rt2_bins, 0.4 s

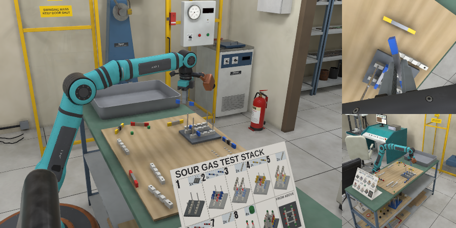R 508 637 168, -1 0 -100, -1 100 0, 9. Base. Camera 1065 -829 758, -37 84 -39, 92 40 1

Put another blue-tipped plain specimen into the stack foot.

0 169 117 132 129 128 70 254 128 128 128
